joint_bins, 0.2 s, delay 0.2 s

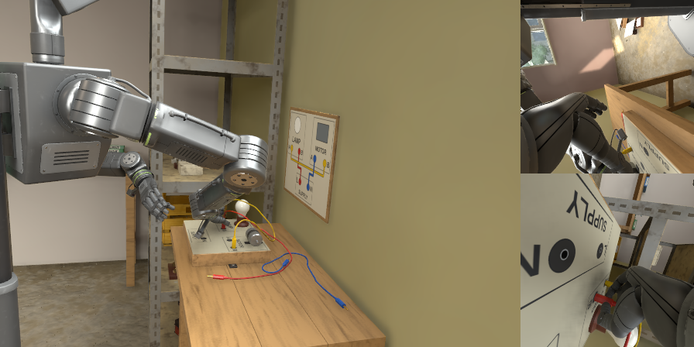R joints 71 29 -118 97 -22 -42 43, 555 -33 54, 83 -14 -54, 17 99 0, 0, tips 14 30 90, 15 48 92, 5 38 52, -8 36 47, -18 35 43. L joints 23 46 -53 121 90 -46 -119, 361 12 114, 52 -63 -58, 77 64 0, 81, tips 13 10 103, 18 -89 104, 3 -90 105, -11 -90 102, -24 -88 86. Torso joints 773. Base. Camera -268 -942 492, 71 67 -21, 69 -72 7

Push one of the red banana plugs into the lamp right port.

125 127 129 124 125 130 130 0 127 128 128 128 128 128 128 128 128 128 128 128 128 128 128 128 128 128 127 128 128 128 255 128 128 128 128 128 128 128 128 128 128 128 128 128 128 128 128 128 128 128
